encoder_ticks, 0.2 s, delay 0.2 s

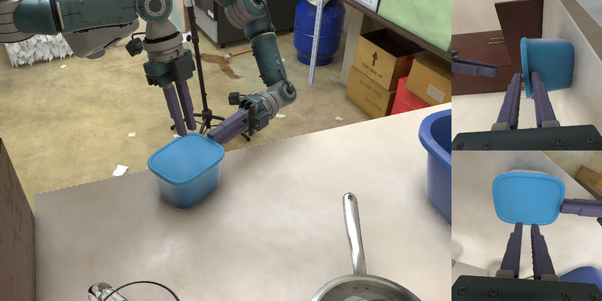R joints 87 -10 -91 72 -106 82 -118, 363 104 162, 24 9 -97, -36 93 0, 13. L joints 19 50 -57 57 -5 73 134, 327 174 81, 37 -93 0, 0 0 -100, 17. Torso joints 533. Camera 1012 -114 667, -70 32 -64, 43 90 -1
3041,1937,1018,2869,845,2980,702,13,2261,2617,1403,2695,1990,2876,3569,17,533

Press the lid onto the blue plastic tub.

2971,1934,958,2846,795,2909,701,13,2261,2617,1404,2695,1990,2876,3569,17,533
